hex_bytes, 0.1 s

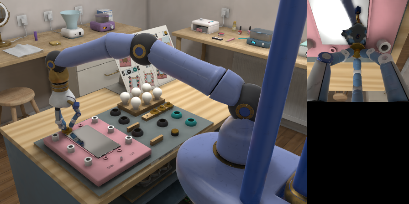R -322 624 1012, 0 100 0, -96 0 -28, 15, tips 0 -18 146, 11 7 147, -14 7 147. Base. Camera 696, 0 46 89, 100 -1 0

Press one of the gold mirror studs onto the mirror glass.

7D176676F7F08127CAC7080080D7FC800800800800800800800800800
